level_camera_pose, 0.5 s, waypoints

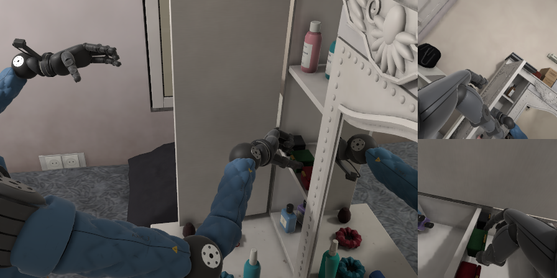R 233 625 893, 87 46 18, -13 -14 98, 31, tips 17 13 124, 26 78 125, 6 44 75, -13 40 67. L -288 412 987, 73 8 -68, -67 29 -69, 96, tips 17 13 122, 29 -106 124, 6 -107 125, -18 -107 121. Camera 948, 1 54 84, 100 -1 0
R558656473587546518487486598031t500500500i500500500m500500500r500500500 L428603497573508432433529431096t500500500i500500500m500500500r500500500

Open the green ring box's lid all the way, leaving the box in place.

R558656473587546518487486598012t505545484i497457483m500500495r500500495
